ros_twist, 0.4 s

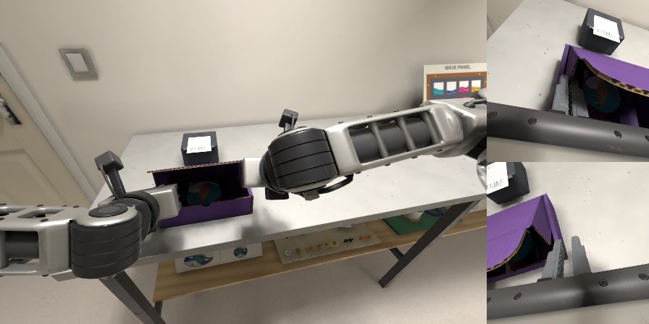R 423 -124 122, 70 -5 -71, -11 -99 -3, 13. L 453 106 98, 87 1 -48, 3 -100 4, 2. Base. Head -11 36. Camera 126 -18 388, 80 -16 -58, -20 -98 0

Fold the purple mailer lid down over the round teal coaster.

right_twist: {linear: {x: 0.018, y: 0.015, z: 0.193}, angular: {x: 0.01, y: 0.07, z: 0.00}}
right_gripper: {position: 0.000}
left_twist: {linear: {x: 0.000, y: 0.000, z: 0.000}, angular: {x: 0.00, y: 0.00, z: 0.00}}
left_gripper: {position: 0.000}
cmd_vel: {linear: {x: 0.000, y: 0.000}, angular: {z: 0.000}}
head: {pan: 0.00, tilt: 0.00}
